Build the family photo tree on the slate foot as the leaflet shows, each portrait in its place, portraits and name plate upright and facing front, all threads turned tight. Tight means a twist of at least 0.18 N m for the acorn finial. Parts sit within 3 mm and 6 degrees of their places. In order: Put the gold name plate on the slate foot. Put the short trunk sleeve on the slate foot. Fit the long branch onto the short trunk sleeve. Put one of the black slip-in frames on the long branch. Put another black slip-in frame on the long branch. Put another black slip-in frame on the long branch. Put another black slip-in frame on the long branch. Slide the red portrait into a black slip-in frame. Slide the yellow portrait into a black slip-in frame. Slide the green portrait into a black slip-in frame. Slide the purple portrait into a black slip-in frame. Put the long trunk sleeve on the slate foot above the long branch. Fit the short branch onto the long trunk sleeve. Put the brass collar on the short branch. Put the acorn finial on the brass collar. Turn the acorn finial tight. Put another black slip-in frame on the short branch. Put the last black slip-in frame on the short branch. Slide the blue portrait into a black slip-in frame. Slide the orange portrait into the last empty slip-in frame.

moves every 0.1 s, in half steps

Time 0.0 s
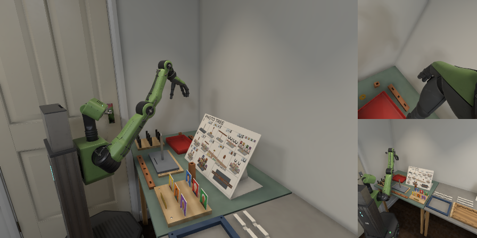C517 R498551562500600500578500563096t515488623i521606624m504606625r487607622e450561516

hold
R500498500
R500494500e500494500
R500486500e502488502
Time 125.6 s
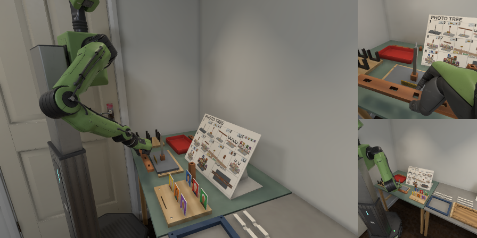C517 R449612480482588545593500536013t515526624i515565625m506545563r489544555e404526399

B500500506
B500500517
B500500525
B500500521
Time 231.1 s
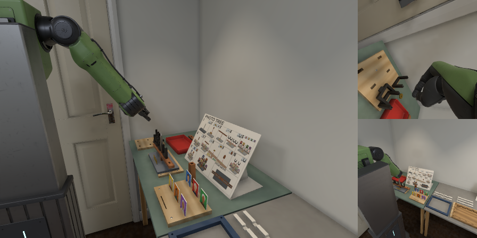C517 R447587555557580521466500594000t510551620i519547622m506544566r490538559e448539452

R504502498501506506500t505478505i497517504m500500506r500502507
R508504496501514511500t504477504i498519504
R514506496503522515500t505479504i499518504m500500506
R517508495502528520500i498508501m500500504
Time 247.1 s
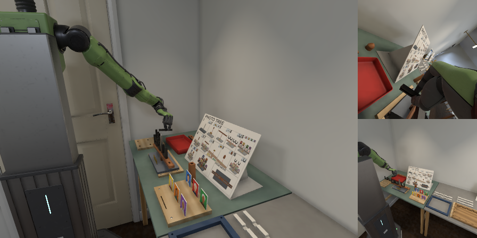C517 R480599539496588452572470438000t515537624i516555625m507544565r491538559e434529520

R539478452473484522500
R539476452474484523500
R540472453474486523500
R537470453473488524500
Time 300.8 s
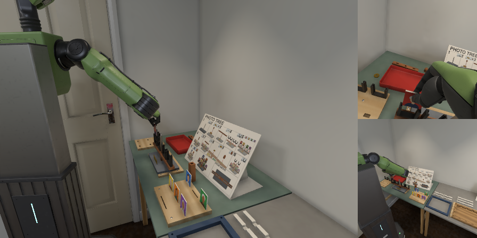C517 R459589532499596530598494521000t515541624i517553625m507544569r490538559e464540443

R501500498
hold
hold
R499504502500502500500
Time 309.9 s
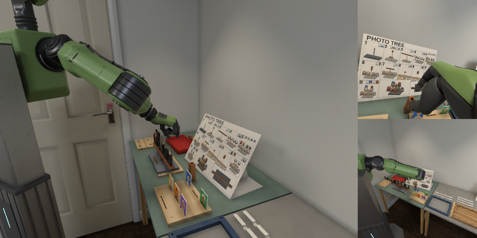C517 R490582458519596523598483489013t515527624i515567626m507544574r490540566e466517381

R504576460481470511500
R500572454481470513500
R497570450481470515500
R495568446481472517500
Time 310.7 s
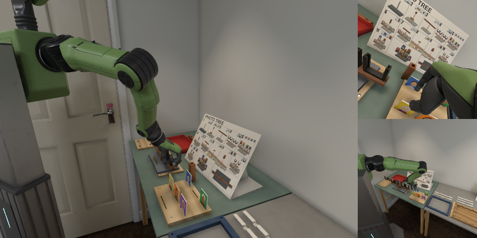C517 R488608437494600500596506529013t515527624i515567626m507544574r490540566e471502382

R495516476494492508500
R495506488496496504500
hold
hold
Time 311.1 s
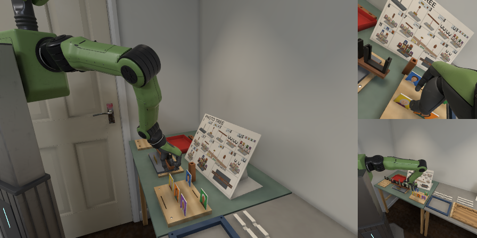C517 R487609435492600498595509531013t515527624i515567626m507544574r490540566e473500384

R500500500
hold
hold
R502510498504500504500
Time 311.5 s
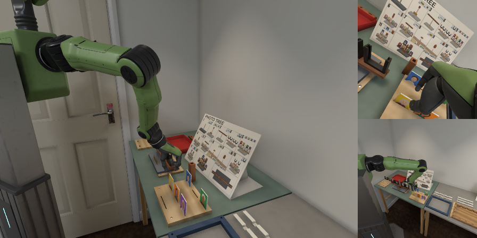C517 R488609435491600498594509532013t515527624i515567626m507544574r490540566e473500384

R504520498510500505500
R502530498514500507500
R500536498516498505500
R500536498514500503500
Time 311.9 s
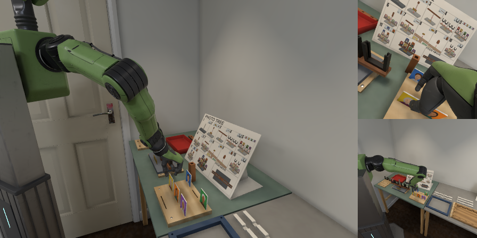C517 R488616434487599508594510533013t515527624i515567626m507544574r490540566e465509375

R500530500512500501500
R498522504508500502500
R498514504506500500500
R498508502
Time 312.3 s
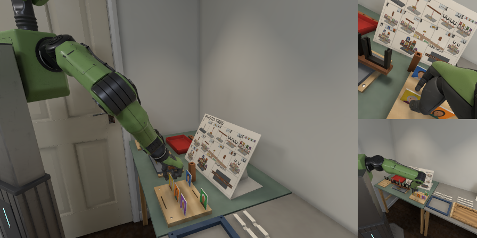C517 R488620435486598513594509533013t515527624i515567626m507544574r490540566e458517371

hold
R500500500
hold
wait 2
Rt500504501i500494500
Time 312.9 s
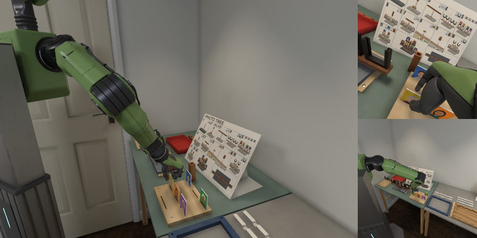C517 R488620435486598513594509533013t515527624i515567626m507544574r490540566e457518371

hold
Rt500505500i501493500
Rt500506500i501493500
Rt500506500i501494500
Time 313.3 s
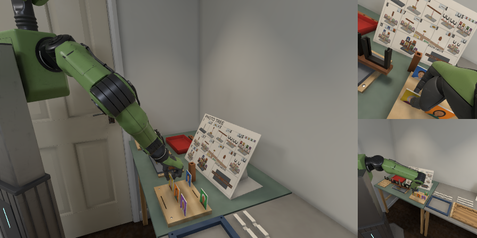C517 R488620435486598513594509533002t515534625i516558626m507544574r490540566e457518371

Rt500506500i501493500
Rt500506499i501494499
Rt500506499
Rt500503499i500496499
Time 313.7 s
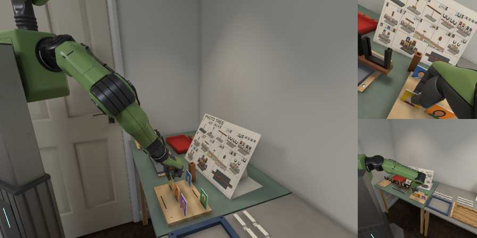C517 R488620435486598513594509533000t515539625i517553626m506544574r490540566e457518371

Rt501507497i501492497m500500499r500501499
Rt501511496i502487495m500500497r501500497
Rt501512496
Rm500500497r500500497
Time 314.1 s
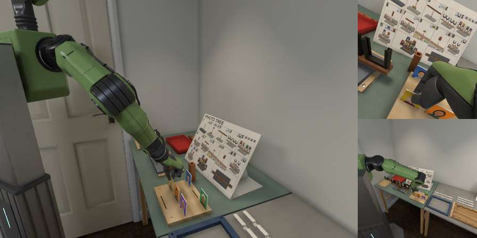C517 R488620435486598513594509533000t515539624i517552625m507544571r490540563e457518371

Rr500499498
hold
Rr500499499
Rr500499498
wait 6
R500494500e500494500
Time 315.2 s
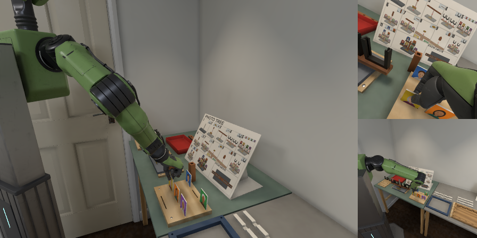C517 R488620435486598513594509533000t515539624i517552625m507544570r490538560e457518371

R500482500e500480500
R498466500e502464500
R498456500e504452502
R498454498e504452502
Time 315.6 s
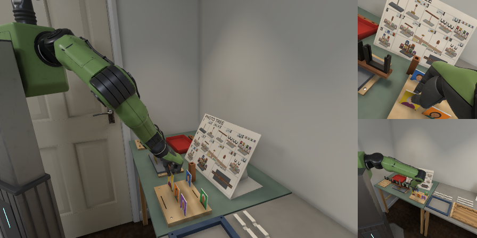C517 R488615435486598513594509533000t515539624i517552625m507544570r490538560e457511371

R498464498e496464498
R498480500e494482498
R500494500
hold
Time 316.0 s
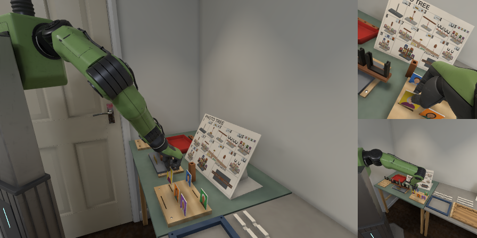C517 R487609435486598513594509533000t515539624i517552625m507544570r490538560e457506371

hold
hold
R505490520500504494500
R514478543499508488500
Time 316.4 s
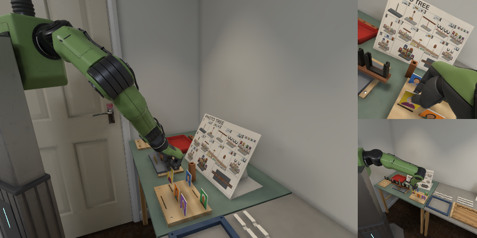C517 R488609436488598513594508532000t515539624i517552625m507544570r490538560e457507371

R519462565499512484500
R522452579499514480500
R522442583499518480500
R516434579499520482500
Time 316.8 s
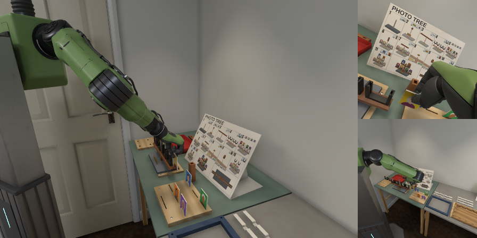C517 R493599451502599513597495522000t515539624i517552625m507544570r490538560e455516375

R510426576499520484500
R505420570497520488500
R499416562498520490500
R491414555498518494500
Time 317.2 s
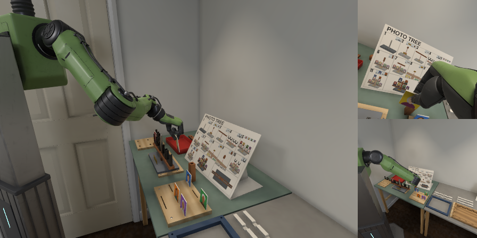C517 R494582466513599511599486508000t515539624i517552625m507544570r490538560e453529385

R482412547498518498500
R474414539498518502500
R468428532500516506500
R467450524502514508500
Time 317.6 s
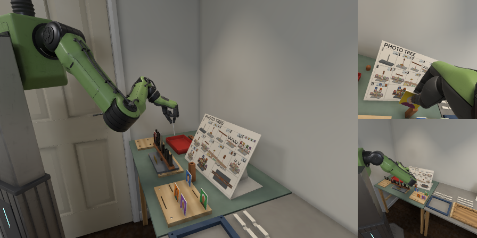C517 R490566474514599509599486496000t515539624i517552625m507544570r490538560e452538399

R479492511504508508500
R492526500504500506500
R498530496
hold
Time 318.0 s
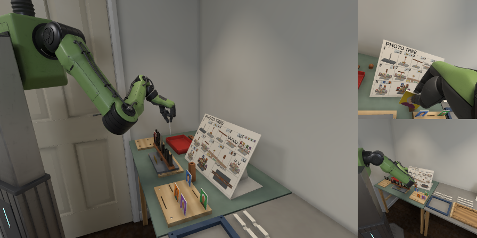C517 R486566476510599510599491492000t515539624i517552625m507544570r490538560e450541401

hold
hold
hold
B500500501
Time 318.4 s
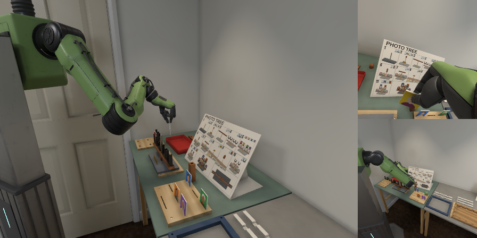C517 R486567476509599511599492492000t515539624i517552625m507544570r490538560e450541401

B500500510
B500500526
B500500544
B500500557
